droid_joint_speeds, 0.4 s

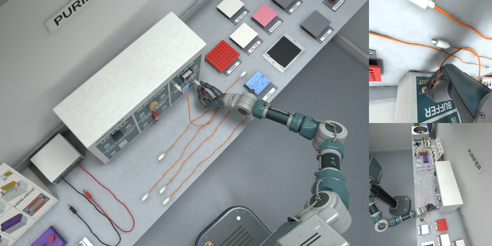R joints 30 51 -49 82 64 -17 -150, 668 -271 69, 100 5 0, -2 52 -85, 0, tips 16 37 125, 21 55 125, 5 48 120, -10 40 66, -22 39 59. Torso joints 795. Base. Camera 292 161 1483, 20 -19 -96, -65 -76 1

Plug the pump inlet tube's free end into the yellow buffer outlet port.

[0.00, -0.03, 0.00, -0.02, -0.03, 0.00, 0.01, 1.00, 0.000, 0.000, 0.000, -0.002, -0.006, 0.001, -0.002, 0.004, 0.001, 0.000, 0.000, 0.000, 0.000, 0.000, 0.000, 0.000, 0.000, 0.000, 0.000]
